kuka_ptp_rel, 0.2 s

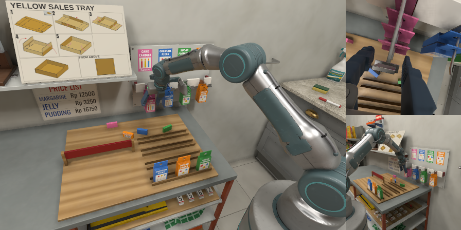R joints -14 50 67 -14 42 -148, 799 144 956, 38 -7 -92, -18 -98 0, 66. Torso joints 168. Base. Camera -17 554 1507, 69 -44 -57, -50 -87 7

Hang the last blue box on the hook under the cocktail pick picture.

PTP_REL {A1 -2.42, A2 -2.46, A3 4.02, A4 -3.65, A5 3.00, A6 14.24}
GRIP(69.1)
